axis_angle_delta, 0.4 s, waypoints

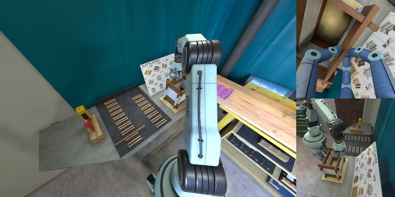R 444 -400 215, -3 -2 -100, 100 0 -3, 12, tips 0 -17 146, 9 9 144, -9 8 144. Base. Head -36 47. Camera 36 163 691, 55 -40 -73, -59 -81 0

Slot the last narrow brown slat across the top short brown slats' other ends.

position: 0.0 0.0 0.0; gripper: 2.0; thumb: 0.0 -0.1 0.0; index: 0.6 0.1 0.2; middle: -0.6 0.1 0.3
base: 0.0 0.0 0.0
